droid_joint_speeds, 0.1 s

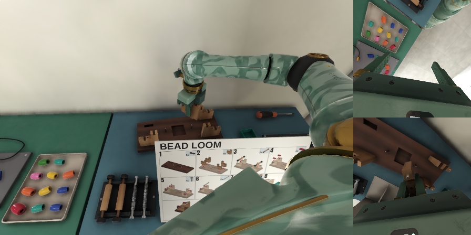R joints 68 57 -77 105 108 -104 60, 434 -299 143, -1 0 -100, 33 -94 0, 16. L joints 99 71 -84 126 145 -125 1, 342 310 310, -7 0 -100, -99 16 7, 110. Torso joints 424. Base. Head -31 50. Camera 105 -39 610, 55 -32 -77, -51 -86 0

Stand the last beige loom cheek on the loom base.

[-0.02, -0.94, 0.06, -0.86, -0.19, -0.10, -1.59, 1.00, 0.00, 0.00, 0.00, 0.00, 0.00, 0.00, 0.00, 0.00, 0.000, 0.000, 0.000, 0.00, 0.00, 0.00]
